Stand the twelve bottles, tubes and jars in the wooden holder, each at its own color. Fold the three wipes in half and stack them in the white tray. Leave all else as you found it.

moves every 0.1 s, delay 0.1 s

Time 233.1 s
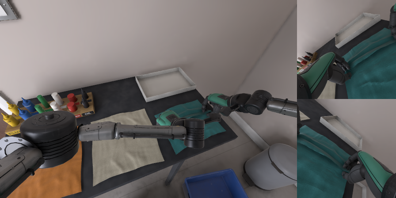C548 R567623343492600506460491591010t514534624i521558625m504560626r490542560l478540555e623540254 L524623321502599512541510409011t515466624i521442626m503437627r490460566l479461560e448568282 E491541

L500503499
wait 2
Rt502511499i499489496m500489495
Rt504521493i499488495
Rt504523492m501489494
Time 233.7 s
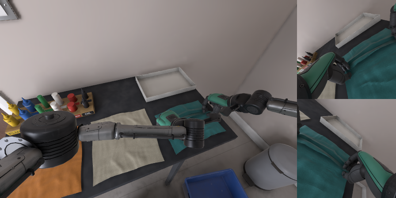C548 R567623342492600506460492591000t515538624i521552623m504553623r490542560l478540555e623540255 L524623321502599512541510409010t516466624i521442626m503438627r490460566l479461560e448568283 E491541

Rt504525489i500492496m501489493
Rt504523491i500491496
R501503500t503520492
Rt503519492
Rm500489493
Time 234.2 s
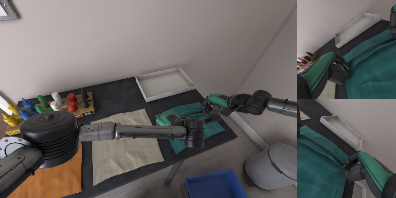C548 R567623342492600506460491591000t517540624i522553623m505552622r490542560l478540555e623540255 L524623321502599512541510409010t516466624i521442626m503438627r490460566l479461560e448568283 E491541

hold
Rm501490493
hold
hold
